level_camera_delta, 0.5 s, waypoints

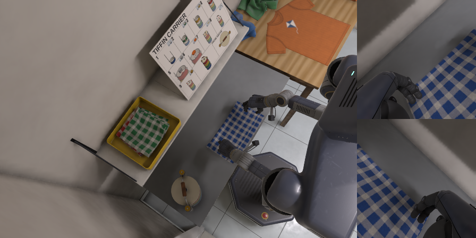R 224 1409 544, -6 100 -2, -93 -5 36, 41, tips 15 19 124, 24 74 125, 6 74 125, -10 40 66, -21 39 59. L 81 1411 334, 1 100 7, 68 5 -73, 41, tips 15 -19 124, 24 -75 125, 7 -75 125, -10 -41 66, -21 -40 60. Base. Camera 1484, -12 93 34, 99 13 0

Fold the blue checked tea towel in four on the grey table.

R511511477501503498501t500500500i500501500m500501500r500500500l499500500 L522511498497499501501t500500500i500500500m500500500l500500500 B500500500
